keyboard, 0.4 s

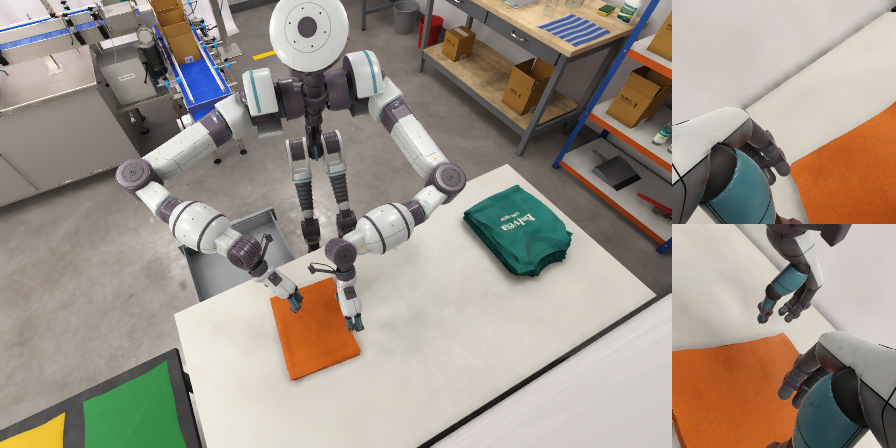R -228 1177 539, -1 100 -3, 80 -1 -60, 52, tips 21 22 153, 30 94 155, 6 94 155. L -19 1192 475, -3 100 -3, -37 1 93, 52, tips 21 -22 153, 30 -94 155, 5 -94 155. Base. Camera 2094, -4 81 59, 100 5 0

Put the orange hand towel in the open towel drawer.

R> a10 f9 s42 i2 e15 l2 x1 L> a13 f4 w22 j1
